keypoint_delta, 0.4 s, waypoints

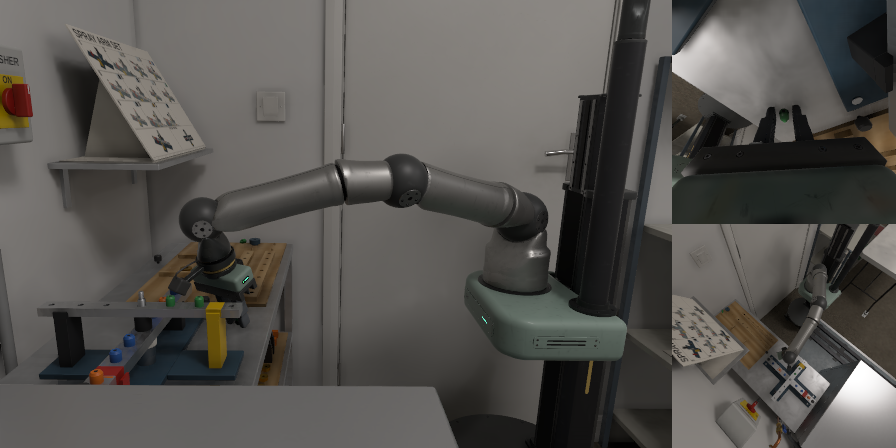R -186 388 856, 17 94 29, -87 1 50, 23. Base. Camera 403, 0 23 97, 100 -1 0

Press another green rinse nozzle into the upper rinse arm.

R500500500480500511520500489 B500500500
